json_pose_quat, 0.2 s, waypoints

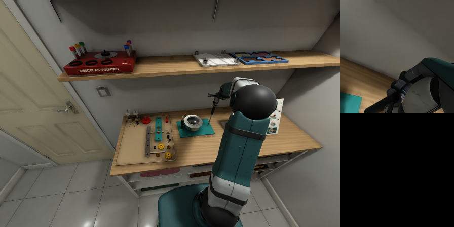R 632 -261 258, 2 -1 -100, 90 -43 2, 9, tips 14 34 124, 25 58 126, 6 57 125. Base. Head -7 44. Camera 22 162 801, 72 -9 -69, -13 -99 0
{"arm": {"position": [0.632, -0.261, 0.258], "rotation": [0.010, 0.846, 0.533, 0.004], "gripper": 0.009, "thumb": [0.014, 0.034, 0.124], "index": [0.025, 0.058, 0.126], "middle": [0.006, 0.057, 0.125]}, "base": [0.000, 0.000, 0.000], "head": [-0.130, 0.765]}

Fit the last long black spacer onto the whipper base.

{"arm": {"position": [0.633, -0.260, 0.252], "rotation": [0.010, 0.845, 0.534, 0.005], "gripper": 0.000, "thumb": [0.019, 0.060, 0.114], "index": [0.021, 0.041, 0.118], "middle": [0.005, 0.047, 0.120]}}
